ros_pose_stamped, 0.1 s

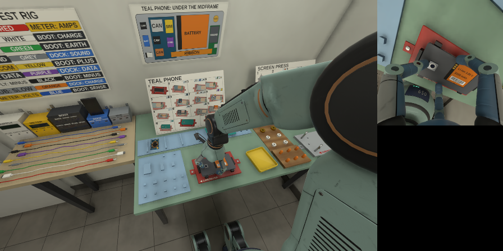R 335 23 837, 0 2 -100, 0 -100 -2, 67, tips 0 -34 144, 40 20 145, -42 20 145. Base. Head -14 46. Camera 60 189 1397, 68 -17 -71, -25 -97 0
pose: {position: {x: 0.3352, y: 0.0225, z: 0.8367}, orientation: {x: -1.000, y: 0.000, z: 0.001, w: 0.008}}
gripper: {position: 0.0674}
thumb: {thumb_x: 0.0000, thumb_y: -0.0336, thumb_z: 0.1438}
index: {index_x: 0.0402, index_y: 0.0203, index_z: 0.1453}
middle: {middle_x: -0.0420, middle_y: 0.0203, middle_z: 0.1454}
base: {forward: 0.0000, left: 0.0000, turn_left: 0.000}
head: {pan: -0.248, tilt: 0.798}

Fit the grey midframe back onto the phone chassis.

pose: {position: {x: 0.3349, y: 0.0254, z: 0.8317}, orientation: {x: -1.000, y: 0.000, z: 0.004, w: -0.005}}
gripper: {position: 0.0521}
thumb: {thumb_x: 0.0000, thumb_y: -0.0336, thumb_z: 0.1448}
index: {index_x: 0.0232, index_y: 0.0133, index_z: 0.1433}
middle: {middle_x: -0.0230, middle_y: 0.0133, middle_z: 0.1434}
base: {forward: 0.0000, left: 0.0001, turn_left: 0.000}
